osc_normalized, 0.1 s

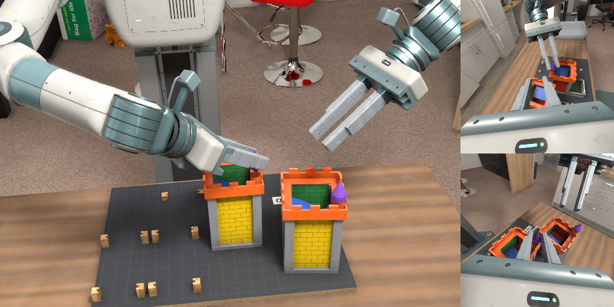R 630 166 219, -42 69 -59, 86 52 0, 23. L 653 281 268, 29 -76 -58, -93 -36 1, 30. Camera 1378 104 753, -82 2 -57, 6 100 -5

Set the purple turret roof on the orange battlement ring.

[0.000, 0.001, -0.013, 0.000, 0.000, 0.000, 1.00, 0.000, 0.000, 0.000, 0.000, 0.000, 0.000, 0.53]
